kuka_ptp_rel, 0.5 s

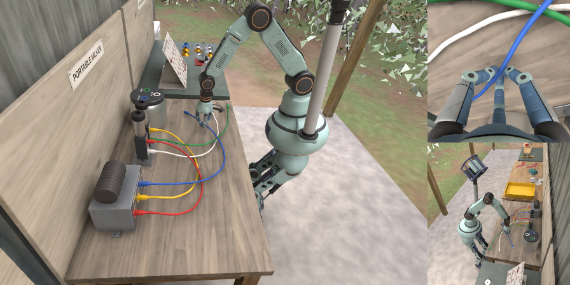R joints -16 32 113 -4 28 -32, 418 130 862, 0 0 -100, 61 79 0, 0, tips 0 -8 147, 5 5 148, -6 5 147. Torso joints 288. Base. Camera 215 1187 1607, 10 -77 -63, -98 -20 8

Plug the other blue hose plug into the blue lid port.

PTP_REL {A1 1.38, A2 2.54, A3 -2.12, A4 1.07, A5 -0.33, A6 -2.28}
GRIP(7.6)
